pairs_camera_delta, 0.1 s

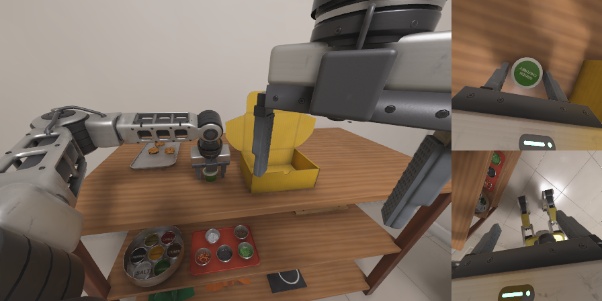R 93 33 163, 0 89 45, 81 26 -52, 110. L -50 83 539, -5 69 72, 99 -7 13, 68. Base. Head 36 27. Camera 335, 0 -89 -45

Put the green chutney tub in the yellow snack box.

L: grip=-20 | base forward=+0 left=+0 turn_left=+0.0
